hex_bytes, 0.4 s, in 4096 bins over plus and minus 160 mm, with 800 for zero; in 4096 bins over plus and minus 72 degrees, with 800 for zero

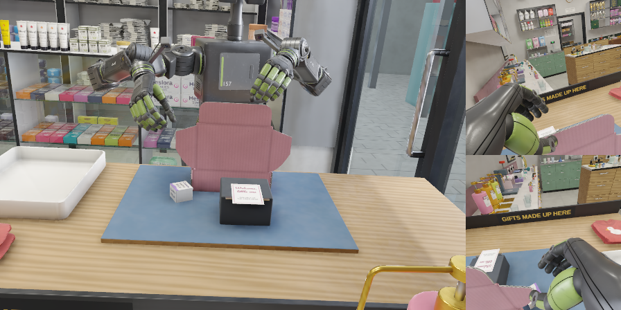R -153 286 987, 62 75 -22, -33 -1 -94, 36, tips 15 21 124, 21 72 125, 4 72 125, -12 73 122, -27 75 109. L 67 209 990, -51 78 -37, -2 42 91, 38, tips 15 -20 124, 21 -74 125, 4 -74 125, -13 -74 122, -28 -76 110. Base. Camera 1357, 2 35 94, 100 -6 0

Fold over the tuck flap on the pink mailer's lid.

8008008008008008009EB8008008008008008008008008008008008008008008007478B19687ED7F57E9B647FE7B17FF80084C80280084B8018008618007FF83D800800800800
